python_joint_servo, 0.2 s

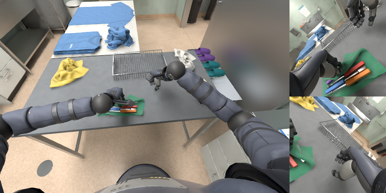R joints 39 31 -45 106 33 -77 36, 557 -104 921, -2 8 -100, 96 26 0, 30, tips 15 24 125, 21 69 125, 4 69 126, -13 70 122, -27 71 110. L joints 57 40 -87 117 16 -71 79, 502 83 882, 13 -5 -99, -98 15 -14, 0, tips 17 -42 125, 26 -51 126, 4 -50 125, -13 -47 122, -28 -49 109. Torso joints 736. Base. Head -6 54. Camera 123 -7 1437, 58 -6 -81, -10 -99 0
right.servo_j([0.685, 0.535, -0.787, 1.851, 0.578, -1.345, 0.626])
right.gripper.move(0.030)
right.move_thumb(0.015, 0.024, 0.125)
right.move_index(0.021, 0.069, 0.125)
right.move_middle(0.004, 0.069, 0.126)
right.move_ring(-0.013, 0.070, 0.122)
right.move_little(-0.027, 0.071, 0.110)
left.servo_j([1.001, 0.699, -1.517, 2.049, 0.279, -1.233, 1.377])
left.gripper.move(0.000)
left.move_thumb(0.017, -0.042, 0.125)
left.move_index(0.026, -0.051, 0.126)
left.move_middle(0.004, -0.050, 0.125)
left.move_ring(-0.013, -0.047, 0.122)
left.move_little(-0.028, -0.049, 0.109)
torso.move(0.736)
base.move(0.000, 0.000, 0.000)
head.move(-0.102, 0.948)

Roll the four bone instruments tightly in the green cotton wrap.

right.servo_j([0.685, 0.541, -0.783, 1.847, 0.585, -1.341, 0.619])
right.move_thumb(0.015, 0.024, 0.124)
right.move_middle(0.004, 0.068, 0.125)
right.move_little(-0.027, 0.072, 0.110)
left.servo_j([1.006, 0.680, -1.510, 2.002, 0.291, -1.207, 1.361])
left.move_thumb(0.017, -0.065, 0.115)
left.move_index(0.020, -0.037, 0.120)
left.move_middle(0.005, -0.045, 0.122)
left.move_ring(-0.013, -0.048, 0.122)
head.move(-0.105, 0.947)
